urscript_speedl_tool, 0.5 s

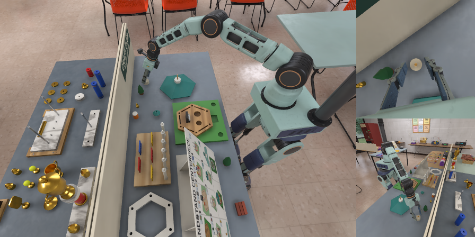R -229 848 930, -35 93 10, 27 -1 96, 54. Base. Camera 1659, -2 82 58, 100 2 0

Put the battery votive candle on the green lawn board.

speedl(in_tool([-0.006, 0.000, 0.014, 0.02, 0.00, 0.01]), a=5)
rq_move(198)
set_base([0.000, 0.000, 0.000])
